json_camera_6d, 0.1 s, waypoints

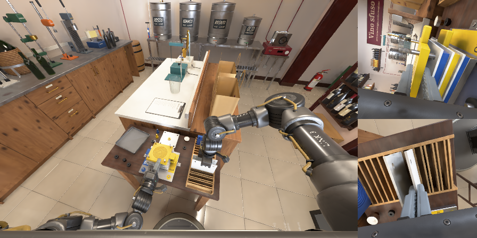R 144 249 674, 0 70 72, -27 69 -67, 3. L -117 255 709, 26 -63 73, -2 75 66, 19. Base. Head 0 46. Camera 1616, 0 -70 -72
{"right": {"position": [0.144, 0.249, 0.674], "rotation": [0.963, 0.191, -0.188, -0.268, 0.692, -0.671], "gripper": 0.003}, "left": {"position": [-0.117, 0.255, 0.709], "rotation": [0.965, 0.187, -0.184, -0.020, 0.752, 0.659], "gripper": 0.019}, "base": [0.000, 0.000, 0.000], "head": [0.001, 0.800]}

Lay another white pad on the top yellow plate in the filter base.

{"right": {"position": [0.144, 0.238, 0.663], "rotation": [0.967, 0.181, -0.178, -0.254, 0.697, -0.670], "gripper": 0.000}, "left": {"position": [-0.119, 0.261, 0.703], "rotation": [0.965, 0.188, -0.185, -0.019, 0.751, 0.660], "gripper": 0.019}, "base": [0.001, 0.000, 0.000], "head": [-0.014, 0.800]}
